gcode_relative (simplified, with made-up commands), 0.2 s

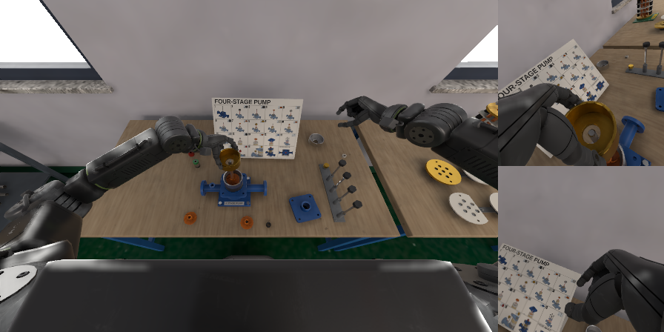R 517 -280 1192, 30 50 -81, 94 0 34, 16, tips 13 20 104, 13 59 105, 5 37 62, -8 34 55, -18 33 50. L 452 71 1080, -17 -30 -94, -87 50 0, 73, tips 12 3 104, 20 -83 105, 5 -82 106, -8 -35 47, -18 -35 43. Base. Head 0 57. Camera 124 -2 1538, 54 0 -84, 0 -100 0

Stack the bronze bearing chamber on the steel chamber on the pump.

T1 G91 G1 X0.0 Y0.0 Z0.0 A0.0 B0.0 C0.0 S15.8
T2 G91 G1 X0.0 Y0.3 Z-34.1 A0.0 B0.0 C0.0 S58.0
